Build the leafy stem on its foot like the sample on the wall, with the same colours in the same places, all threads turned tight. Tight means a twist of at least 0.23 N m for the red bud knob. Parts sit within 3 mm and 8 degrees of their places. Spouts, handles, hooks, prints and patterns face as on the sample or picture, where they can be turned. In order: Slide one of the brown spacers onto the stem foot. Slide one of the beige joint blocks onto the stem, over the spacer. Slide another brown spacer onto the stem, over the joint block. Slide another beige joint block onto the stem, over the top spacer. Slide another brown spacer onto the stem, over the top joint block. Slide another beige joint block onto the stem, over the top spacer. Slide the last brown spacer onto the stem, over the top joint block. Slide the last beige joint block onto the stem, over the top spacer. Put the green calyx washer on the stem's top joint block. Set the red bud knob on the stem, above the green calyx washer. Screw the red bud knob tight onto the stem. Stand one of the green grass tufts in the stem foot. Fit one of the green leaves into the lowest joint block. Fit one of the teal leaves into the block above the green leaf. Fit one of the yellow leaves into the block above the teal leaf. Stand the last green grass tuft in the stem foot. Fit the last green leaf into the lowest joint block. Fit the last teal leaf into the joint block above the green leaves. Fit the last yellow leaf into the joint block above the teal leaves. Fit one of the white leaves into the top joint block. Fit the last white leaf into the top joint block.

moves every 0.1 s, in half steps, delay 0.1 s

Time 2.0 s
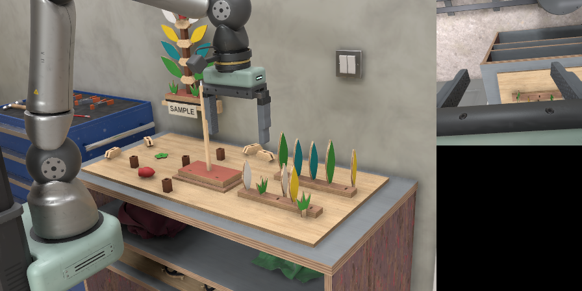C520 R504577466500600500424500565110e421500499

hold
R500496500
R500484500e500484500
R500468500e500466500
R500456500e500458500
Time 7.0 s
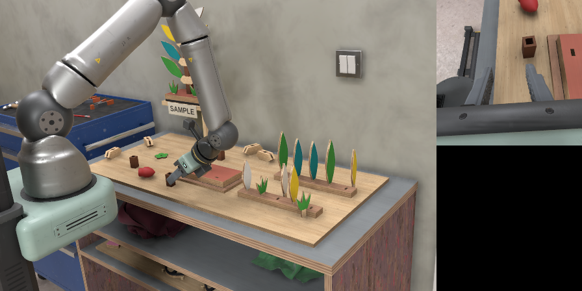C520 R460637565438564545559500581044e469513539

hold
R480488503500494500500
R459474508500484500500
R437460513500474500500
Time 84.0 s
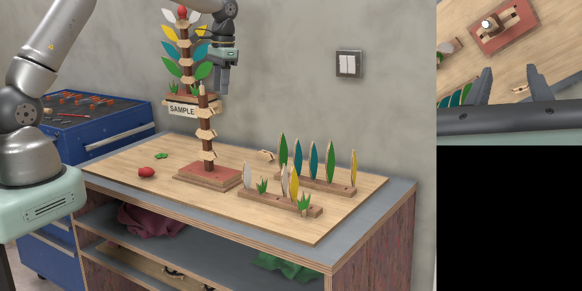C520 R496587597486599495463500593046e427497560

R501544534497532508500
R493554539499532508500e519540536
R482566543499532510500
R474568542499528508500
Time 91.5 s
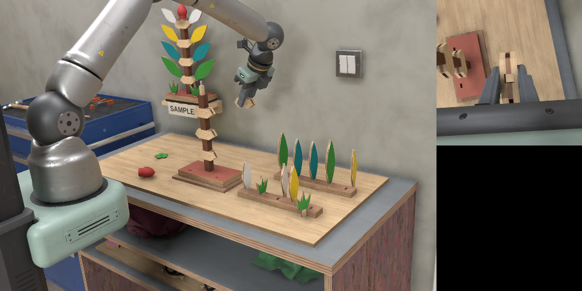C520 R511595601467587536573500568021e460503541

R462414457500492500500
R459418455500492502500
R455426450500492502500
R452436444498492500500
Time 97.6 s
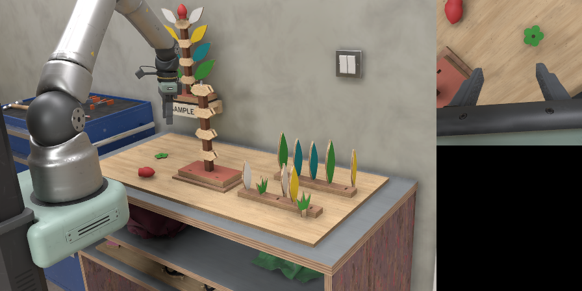C520 R449616632491600498474500596071e429507563

R466572547505474489500
R475554536505480493500
R483534525503486495500
R491516511
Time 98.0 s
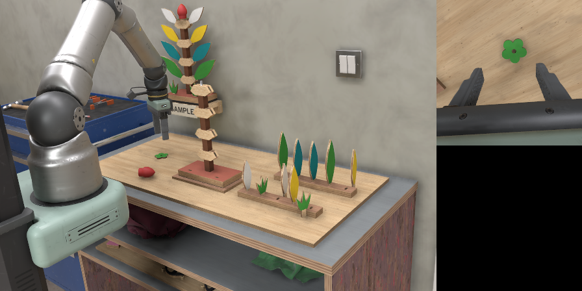C520 R443630641498600499457500590071e425518572

R499506504502498498500
R502500500
hold
hold
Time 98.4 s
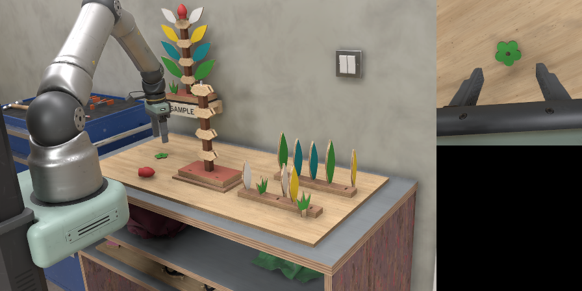C520 R441634643500600500453500588071e424520574

hold
R500522498
R502546498
R502558498
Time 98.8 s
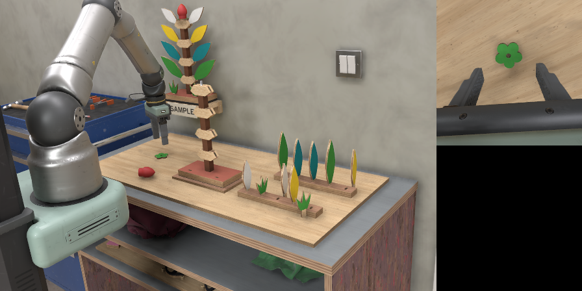C520 R441637643500600500453500588071e424521574

R500556498
R500544500
R500530500
R500516500
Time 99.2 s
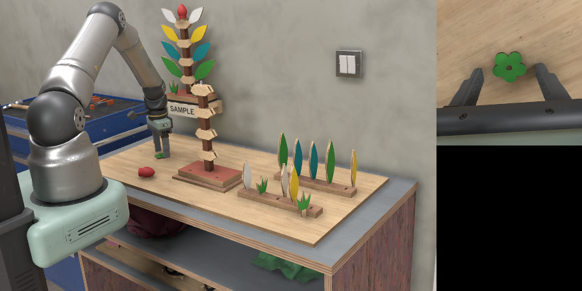C520 R441647643500600500453500588071e425528578

hold
hold
R500500500500502500460
R500500500500502500460
R500500500500500500460
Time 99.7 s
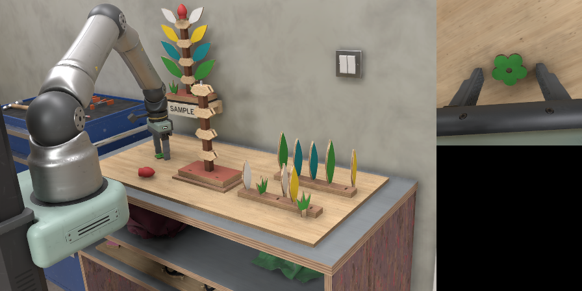C520 R441649643500600500453500588062e425529578

R500500500500500502490
R500496500500500502490
R500480500500500500490
R502458498500498500500
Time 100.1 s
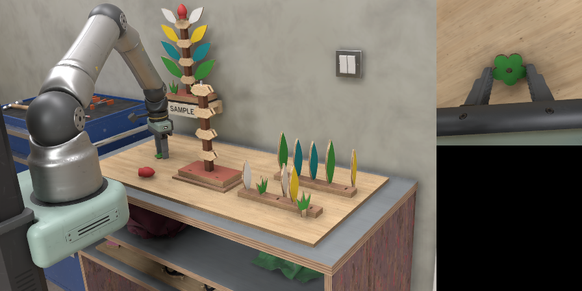C520 R441649643500600500454499589044e425529578

R509432489500488500500
R517418477498480500500
R522418469498472500500
R525424464500466500500
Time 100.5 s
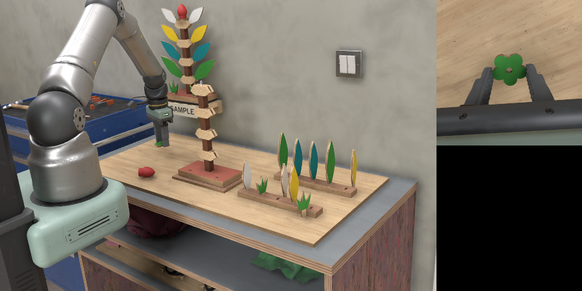C520 R443635640500600500446500584044e426519573

R529426464500466500500
R529428464500466500500
R529430462498464500500
R529428462498464500500
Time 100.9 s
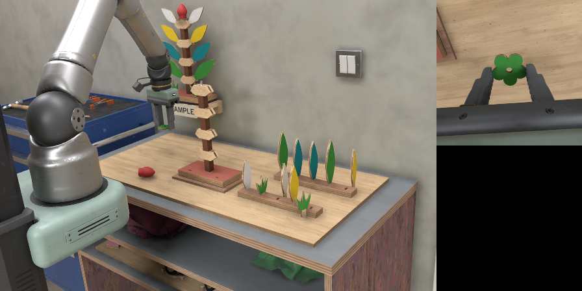C520 R449619633500600501426500568044e430506562

R529428462500466500500
R529428462500466500500
R529428462500464500500
R529428464500464500500
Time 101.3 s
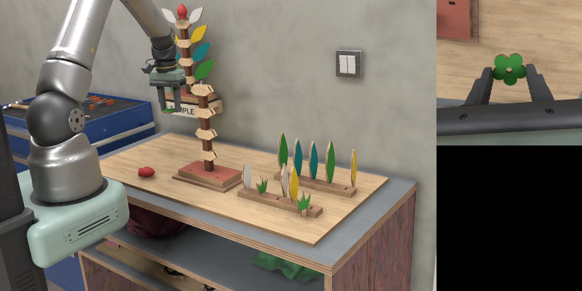C520 R456603624500600501411500545044e433496550

R529430462498466500500
R529434462498466500500
R529438464500466500500
R529442464500464500500
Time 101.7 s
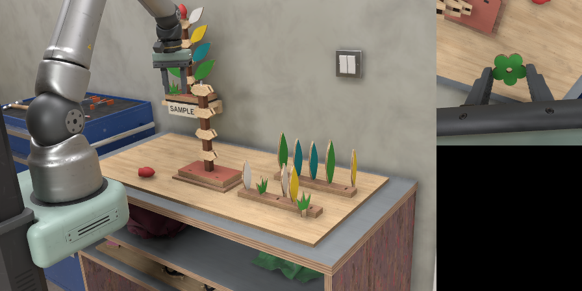C520 R461589616500600500403500523044e435489539

R529448462500464500500
R529454464500466500500
R529458464500466500500
R527464462498464500500
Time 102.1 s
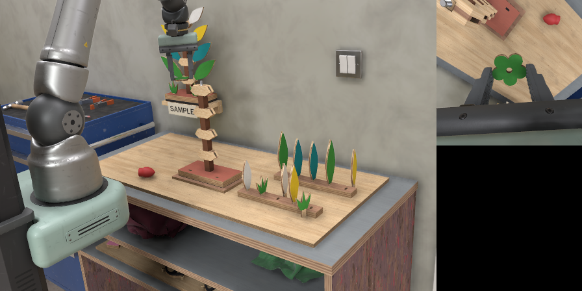C520 R469575607500600501400500492044e435484529

R527470462500464500500
R529476462500466500500
R529482464500466500500
R526488466500468500500
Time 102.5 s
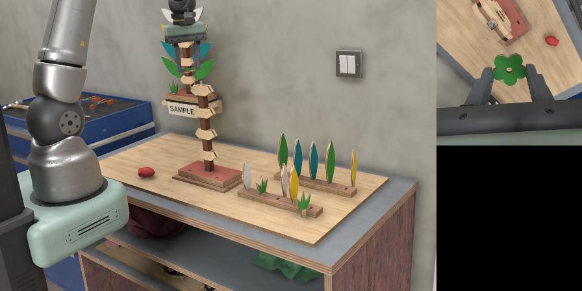C520 R474569600500600500405500469044e435481523

R521494475500476500500
R514498482500484500500
hold
R502500498
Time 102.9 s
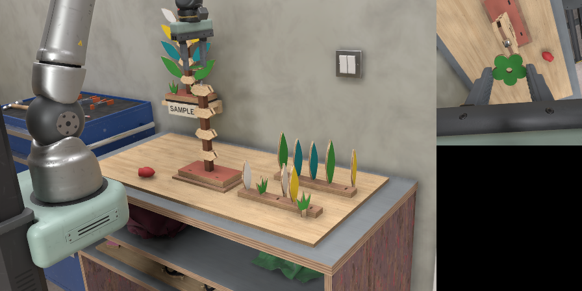C520 R479566593500600500414500450044e435480519

hold
hold
R507504489500498500500
R513510480
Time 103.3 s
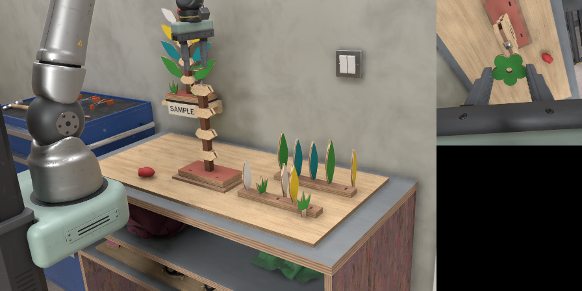C520 R480566592500600500415500448044e435480519

R513518480500498500500
R510526486
R505526493
R502520498
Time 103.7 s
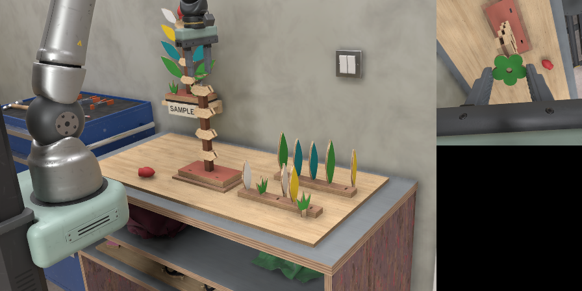C520 R482571588500600500416500447044e436480518

R500520500
R500520500
R500520502
R500516500
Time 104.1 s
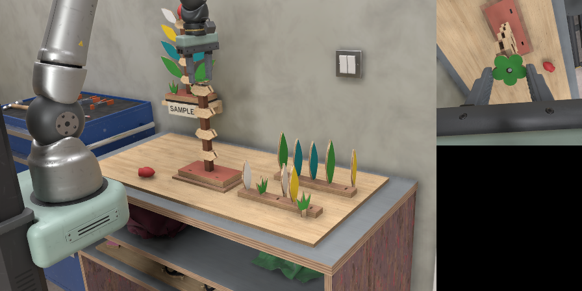C520 R482575588500600500416500447044e437481519

R500510500
hold
hold
hold
R500500500500500498525
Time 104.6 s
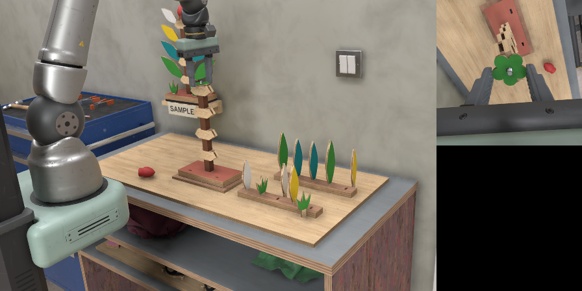C520 R482577588500600500415500447044e437481520

hold
hold
hold
R498488500
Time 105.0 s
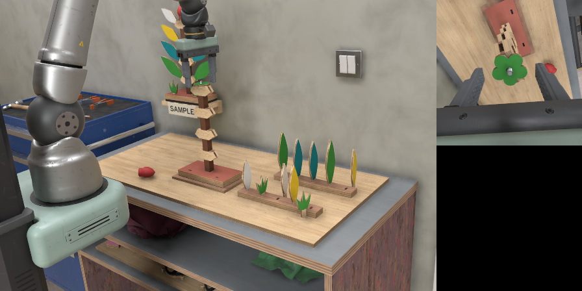C520 R482577588501600500415501447069e437481520

R498470500500498502500
R483458492502492502500
R457456482502482502500
R436464475505472503500
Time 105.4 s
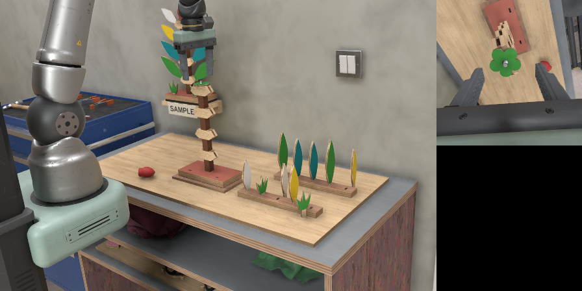C520 R481572588500600501417500444069e435480517

R430480473505468505500
R429500480505466505500
R427518486505466505500
R431538495505466507500
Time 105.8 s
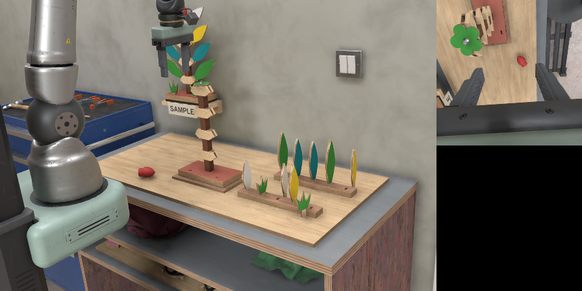C520 R466567583496600504432500426069e425476508

R436558503503468508500
R443576512503472506500
R454586518503476504500
R465590525503480504500
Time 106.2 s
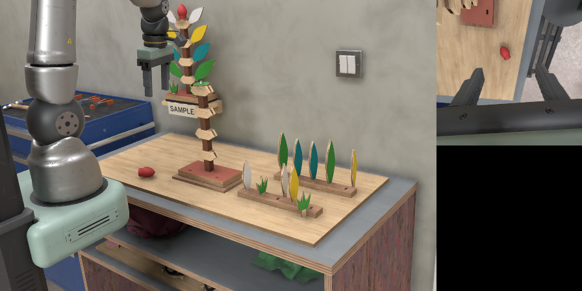C520 R450582583490599505454500411069e424476509

R474592528501484504500
R474592528501486504500
R476592528503486504500
R476592528503484504500
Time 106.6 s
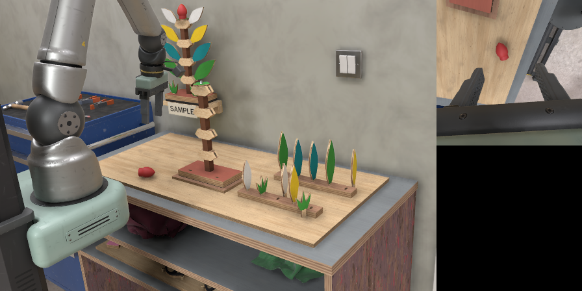C520 R445600589487599504464499407069e434481522

R476592528502484502500e532544572
R476590528502486502500
R475586526500486502500
R481574521500488502500
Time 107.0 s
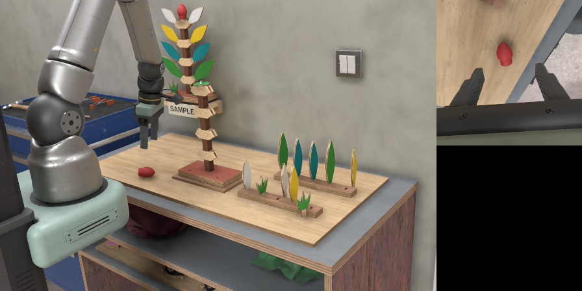C520 R439620595484599504476500403069e442491538

R486554516502492502500
R491530509502496502500
hold
hold
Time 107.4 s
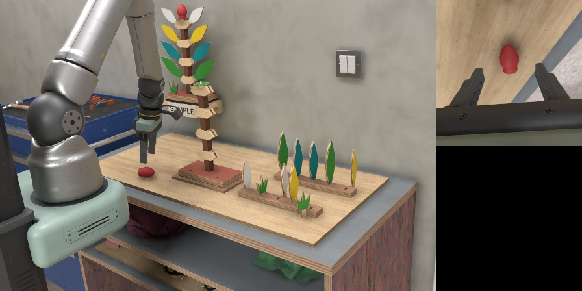C520 R436633599482598503482500402069e446499547

hold
hold
R496518501500500498489
R492536501
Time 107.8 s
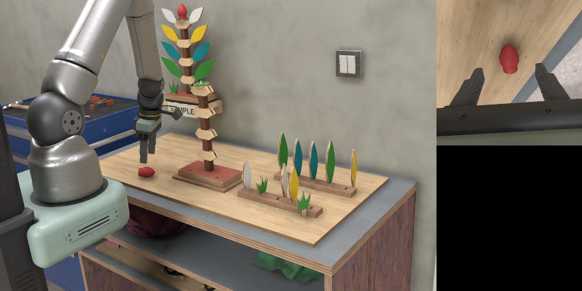C520 R436633599483598503482500402069e446499548

R490552503498498500500
R492556503
R490550503
R492534501
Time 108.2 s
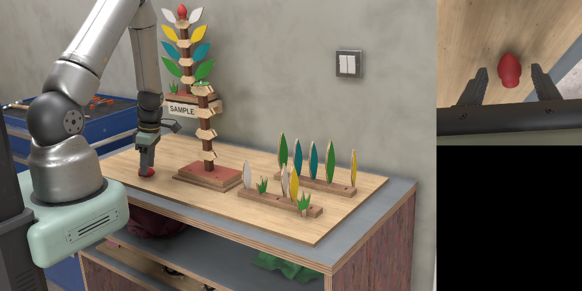C520 R434645599483598502483499401058e447506555

R498518498
hold
hold
hold
hold
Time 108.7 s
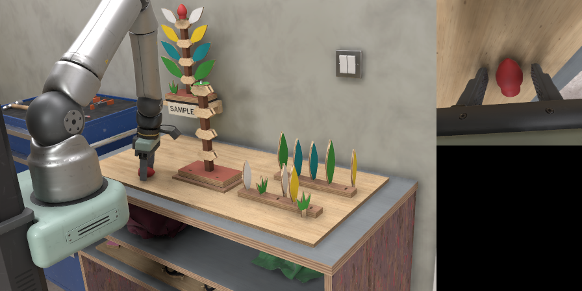C520 R433648599483598502483499401058e447509558

R500500500500500500460
R500500500500500500460
R500500500500500500460
R500500500500500500490
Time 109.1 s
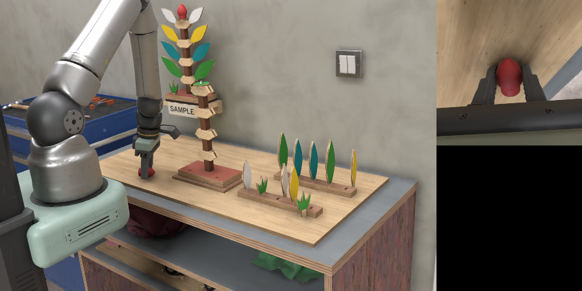C520 R433648599483598502483499401032e447509558

R500496500500500500490
R500478500500500498490
R502456500499500496500
R512434502498500486500
R525422503495500477500
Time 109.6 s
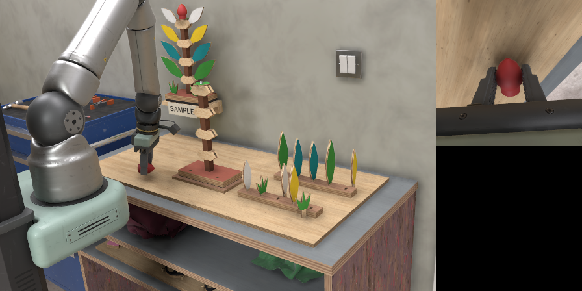C520 R433645599484599502483500401032e445506555

R529428502494500469500
R533440504493500465500
R535442503493500463500
R537442503493500463500
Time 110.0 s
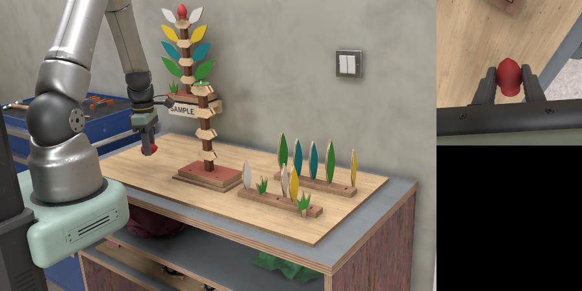C520 R439628600506600498483499401032e429495550

R535442505493500463500e430486490
R535442505493500463500e436490493
R533442504493500463500
R535442503493500463500
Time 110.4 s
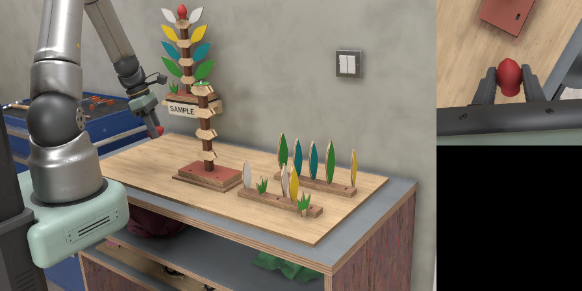C520 R447615600533594493483499401032e414491547

R535442503493500463500
R533440504493500463500
R533438504493500463500
R531438504493500465500
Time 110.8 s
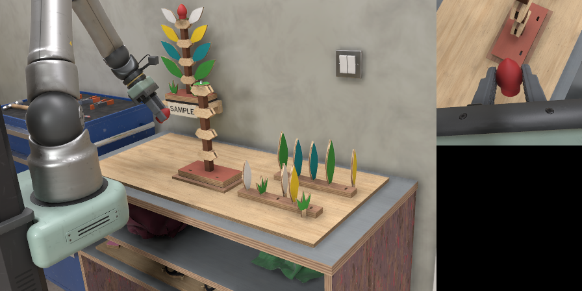C520 R454602601558581489483499402032e406490546

R531440504495500464500
R531438504495500462500
R531438504493500463500
R531438504493500463500
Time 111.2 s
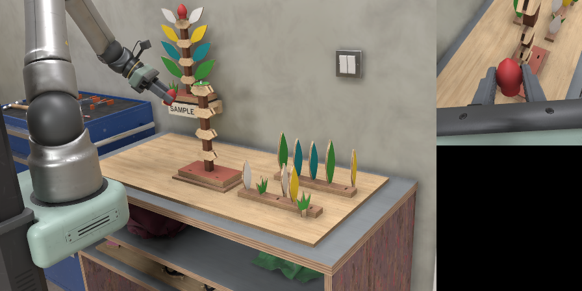C520 R460590602575565486482499402032e400490546

R529438504493500465500
R529436504493500465500
R529438502495500464500
R525444503495500466500
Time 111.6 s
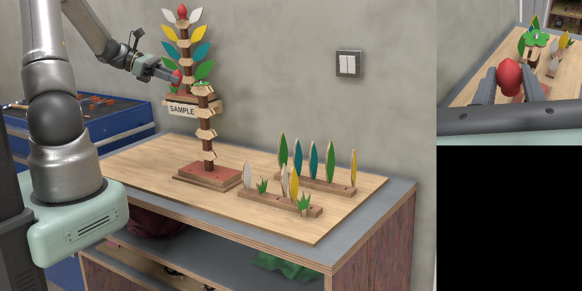C520 R467575603590541483482499402032e396492547

R517456504496500474500
R512470502498500482500
R506484501499500490500
hold
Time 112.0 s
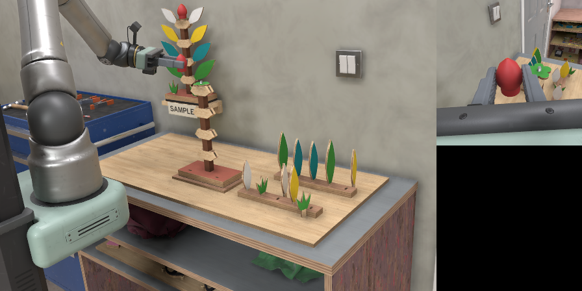C520 R472564603596520482482500402032e394494549

hold
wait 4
R500502500
hold
hold
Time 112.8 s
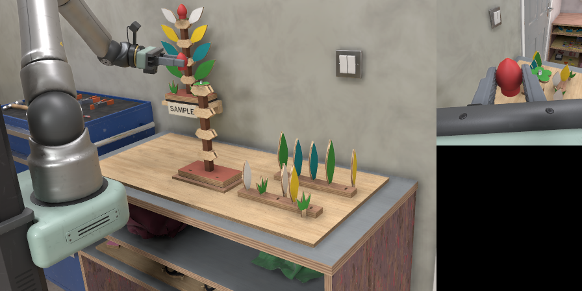C520 R472563603597517482482500402032e394494549

hold
R514500482
R531498461498498500500e505486481
R548498441
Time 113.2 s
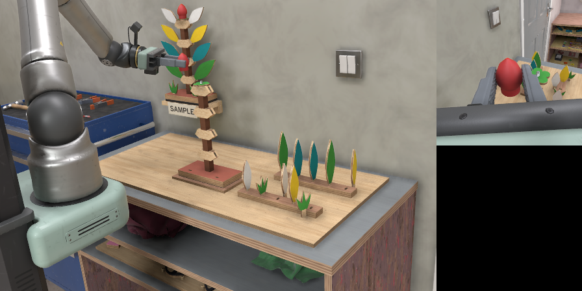C520 R475563601597517482482500402032e394493549

R553500432500498500500
R547510443500498500500
R529522462500498500500
R512524482
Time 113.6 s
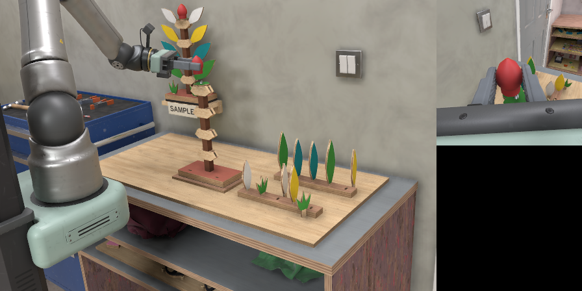C520 R484564589597517484484499401032e398489543

R503520495
R500518500
R500516500
hold
